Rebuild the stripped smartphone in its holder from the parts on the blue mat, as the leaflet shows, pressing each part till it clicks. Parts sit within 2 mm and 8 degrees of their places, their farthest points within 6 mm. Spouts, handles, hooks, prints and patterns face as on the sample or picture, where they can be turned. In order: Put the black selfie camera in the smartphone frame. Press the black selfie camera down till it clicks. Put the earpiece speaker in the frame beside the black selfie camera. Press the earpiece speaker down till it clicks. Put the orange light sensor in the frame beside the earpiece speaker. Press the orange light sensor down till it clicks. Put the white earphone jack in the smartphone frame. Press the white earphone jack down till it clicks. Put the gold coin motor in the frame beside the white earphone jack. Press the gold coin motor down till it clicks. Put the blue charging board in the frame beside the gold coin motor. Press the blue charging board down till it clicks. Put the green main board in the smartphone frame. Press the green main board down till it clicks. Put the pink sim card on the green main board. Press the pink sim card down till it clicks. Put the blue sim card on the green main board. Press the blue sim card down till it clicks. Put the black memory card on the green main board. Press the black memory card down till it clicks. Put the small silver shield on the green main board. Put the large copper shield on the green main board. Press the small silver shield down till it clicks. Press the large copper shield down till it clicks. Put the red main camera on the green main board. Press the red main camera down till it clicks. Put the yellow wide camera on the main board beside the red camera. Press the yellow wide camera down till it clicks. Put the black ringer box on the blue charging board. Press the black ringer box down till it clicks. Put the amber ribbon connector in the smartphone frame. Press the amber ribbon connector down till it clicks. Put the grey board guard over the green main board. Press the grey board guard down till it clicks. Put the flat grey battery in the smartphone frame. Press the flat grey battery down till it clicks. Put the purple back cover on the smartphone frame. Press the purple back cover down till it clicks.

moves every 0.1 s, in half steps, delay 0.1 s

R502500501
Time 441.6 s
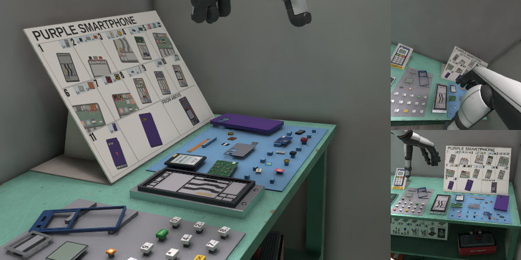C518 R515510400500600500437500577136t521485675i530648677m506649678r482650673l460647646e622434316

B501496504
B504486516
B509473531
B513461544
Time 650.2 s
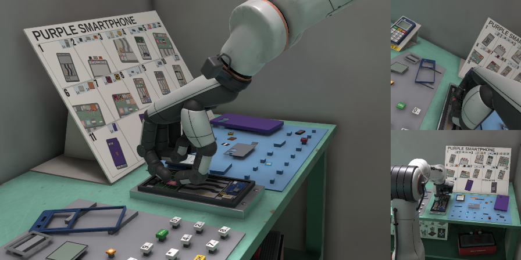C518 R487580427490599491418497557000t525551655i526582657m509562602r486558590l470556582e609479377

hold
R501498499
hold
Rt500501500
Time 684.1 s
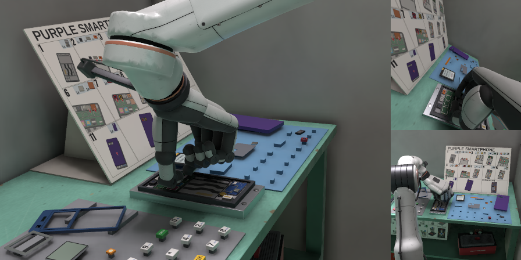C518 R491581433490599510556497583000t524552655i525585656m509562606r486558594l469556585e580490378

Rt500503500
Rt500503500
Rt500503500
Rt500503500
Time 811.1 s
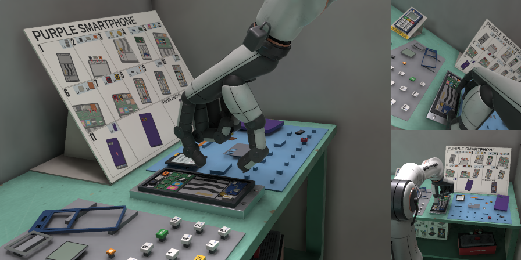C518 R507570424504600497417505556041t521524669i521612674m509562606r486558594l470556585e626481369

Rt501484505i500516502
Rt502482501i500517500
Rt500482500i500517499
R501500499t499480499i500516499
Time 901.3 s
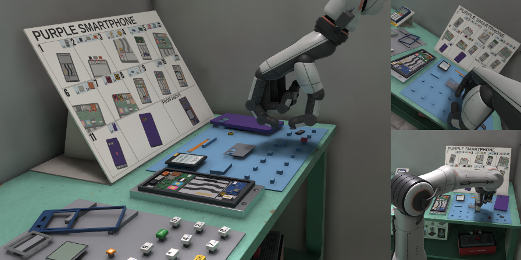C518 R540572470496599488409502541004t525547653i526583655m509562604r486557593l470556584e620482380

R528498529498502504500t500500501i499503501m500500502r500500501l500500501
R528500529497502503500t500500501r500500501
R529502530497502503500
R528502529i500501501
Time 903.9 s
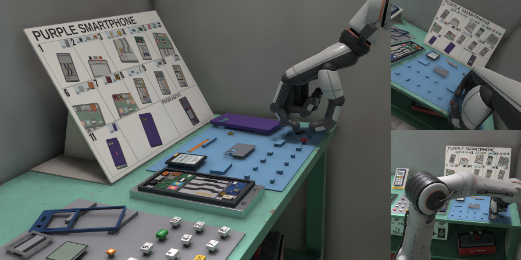C518 R552580484491598484411499545005t524547655i525586657m509562605r486557594l470556585e619484391

R500516497
R501514499
R501510499
R501504499
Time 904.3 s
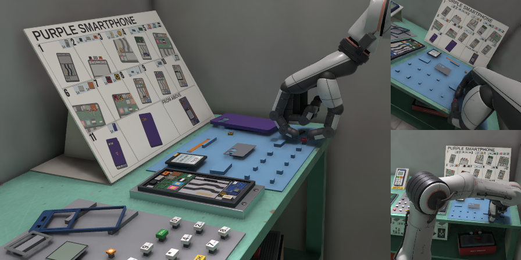C518 R552583483490598484411499545005t524547655i525586657m509562605r486557594l470556585e619484392

hold
hold
Rt500505500i500495500
hold
Rt500505500i500495500
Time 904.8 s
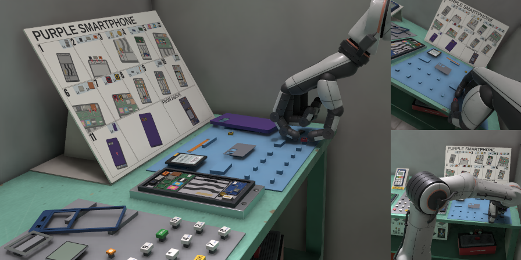C518 R552583483490598484411498545002t524550655i525584657m509562605r486557594l470556585e619484392

Rt500503500i501495500
Rt500498500i500499499
Rt500500499i500497498m500500498r500500498l501500498
Ri500498498m500500495r500500496l501500496
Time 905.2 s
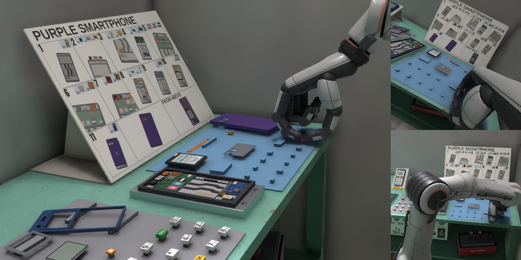C518 R552583483490598484411498545000t524551655i526581657m509562605r486557594l470556585e619484392

Rt500503499i500497499r500500496
Rm500500495r500500496l501500496
Rm500500496r500501496l500501497
Rm500500496l500501497
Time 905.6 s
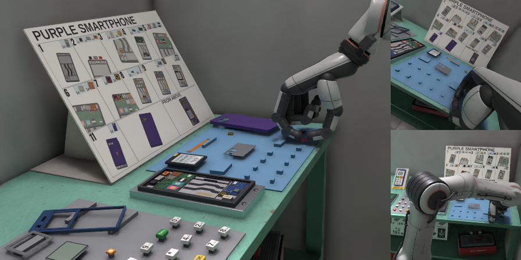C518 R552583483490598484411499545000t524551655i526580657m509562599r486557588l470556579e619484392

R500496500r500501498l500501498
R500488500r500502498
R494474497
R486456491501502501500
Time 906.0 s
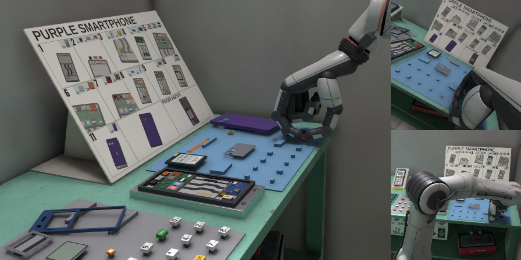C518 R552582483490598484411499545000t524551655i526580657m509562596r486558586l469557577e619484391

R467452477
R440462455500504500500
R422478439
R417490433500504500500
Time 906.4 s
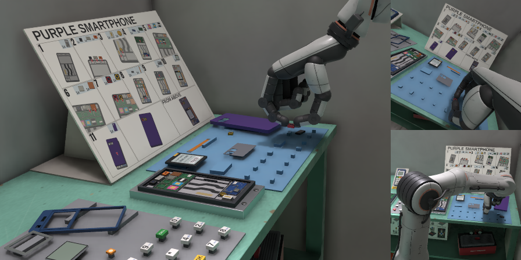C518 R542573477490598484412498547000t524551655i526580657m509562596r486559585l469557577e619483386

R418498434500506500500
R419500433
R419498433500504503500
R418498435500506503500
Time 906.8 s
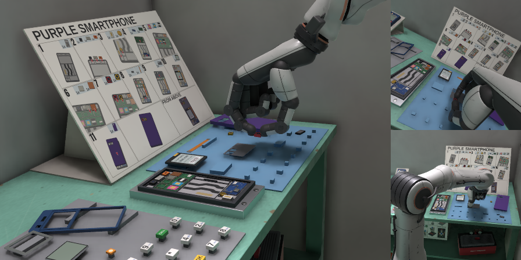C518 R524573462490598485413499550000t524551655i526580657m509562596r486559585l469557577e619482380

R418498435500506503500
R418498435500504503500
R418498434500504503500
R419498433500504503500
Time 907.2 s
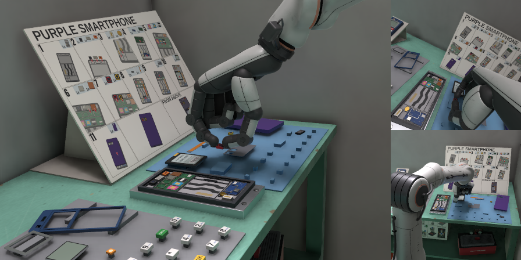C518 R505573448489598485415499553000t524551655i526580657m509562596r486559585l469557577e617482378

R421500435501504501500
R425504439501504501500
R435508449500504503500
R450514459
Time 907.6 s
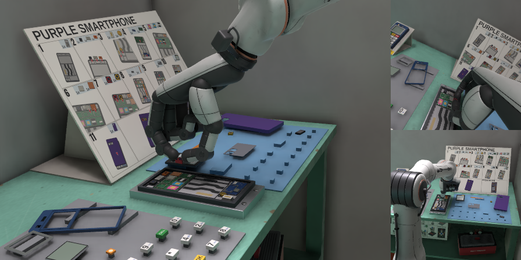C518 R488573434489598486417498556000t524551655i526580657m509562596r486559585l469557577e612482378

R468518472499502501500
R483518485
R494510497
hold
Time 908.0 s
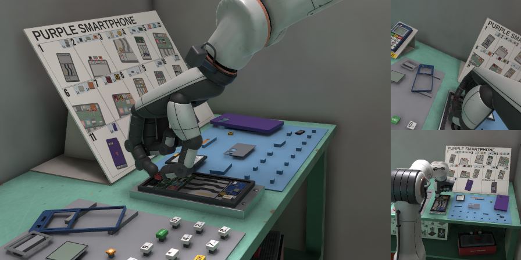C518 R481577429488598486418498557000t524551655i526580657m509562596r486559585l469557577e606484379

R503500500
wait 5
R503498500
hold
hold
R503502500500498500500
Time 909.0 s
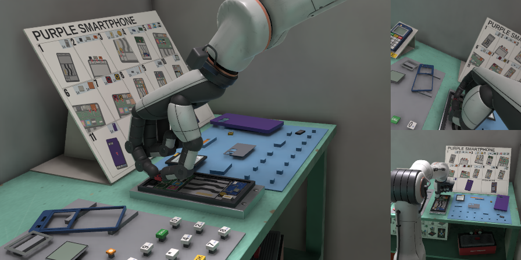C518 R481578429488598486418498557000t524551655i526580657m509562596r486559585l469557577e607484379

R504508502
R504512502500498500500
R503512500
hold
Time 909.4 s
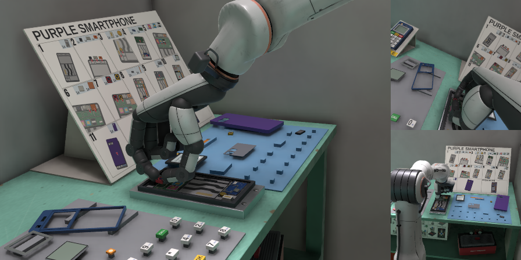C518 R482580429488598486417498556000t524551655i526580657m509562596r486559585l469557577e606484379

hold
hold
Rt501502499m500500499
Rt500501500i500499500m500500499
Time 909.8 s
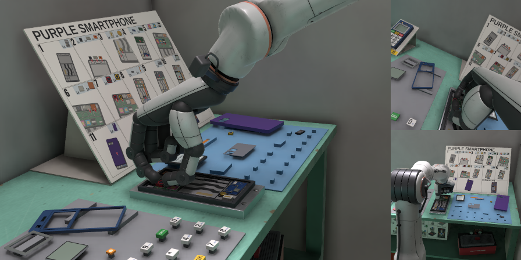C518 R482580429488598486417498556000t524551655i526580657m509562596r486559585l469557577e606484379

Rt500499500i500501500m500500501
Rt500498500i500502500m500500501
Rt500497500i500503500
Rt500498500i499503500m500500503r500500503l500500502
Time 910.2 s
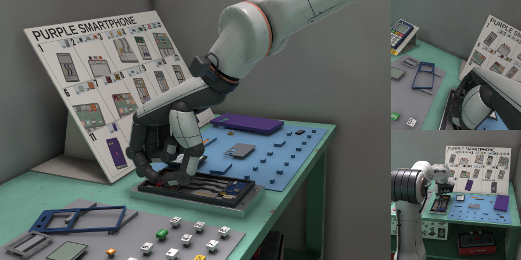C518 R482580429488598486417498556001t524549655i526582657m509562597r486559585l469557577e606484379

Rm500499505r500498504
Rr500498507l500499502
Rm499500503r500498504l500500502
Rm499501503r500500503l500500502
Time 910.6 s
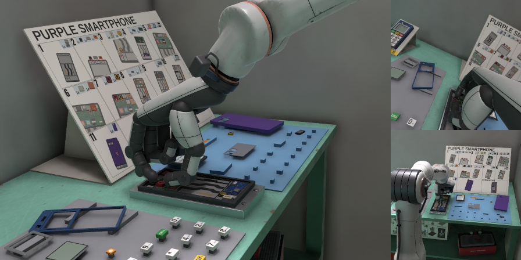C518 R482580429488598486417498556003t524548655i525584657m509561601r486557591l469556580e606484379

Rl501500502
Rl501500502
Rl501499502
hold
R500492500
R501484501t500503500i500497500m500500502r500500502l500500502
